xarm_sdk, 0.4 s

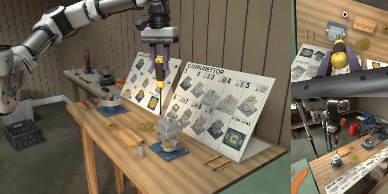R 719 19 316, 1 1 -100, -55 83 0, 31. Base. Camera 341 -644 462, 41 85 -32, 90 -44 -3
arm.set_servo_cartesian([718.7, 18.8, 315.8, -180.0, 0.6, -146.5])
arm.set_gripper_position(240)
base.move(0.0, 0.0, 0.0)

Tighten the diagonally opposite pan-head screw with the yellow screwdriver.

arm.set_servo_cartesian([732.6, 7.8, 323.1, -179.2, 0.3, -97.4])
arm.set_gripper_position(168)
